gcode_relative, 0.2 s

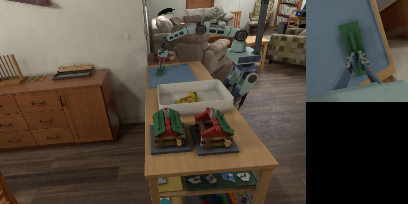R 765 -132 63, 20 -6 -98, 96 -21 21, 11. Base. Camera 834 1859 764, 2 -87 -49, -100 2 -9

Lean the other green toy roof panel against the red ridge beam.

G91 G1 X-13.3 Y28.1 Z29.1 A-2.9 B2.1 C7.3 S0.0
